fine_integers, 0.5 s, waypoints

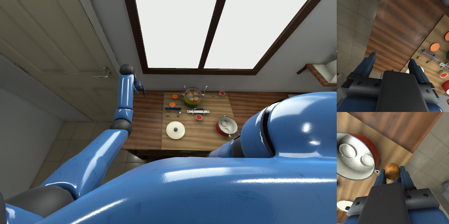R 179 -571 110, 0 0 -100, -91 -42 0, 41. L 633 74 246, 0 0 -100, 0 -100 0, 94. Base. Camera 94 -17 893, 48 -13 -87, -25 -97 0
17917,-57064,11001,26441,-16944,-62,4082,63322,7410,24607,-31412,-7,1,9400,0,0,0

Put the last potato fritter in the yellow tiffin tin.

33924,-48679,14323,27213,-15745,-80,4029,63377,7408,24573,-31416,-6,4,9400,3,-3,0
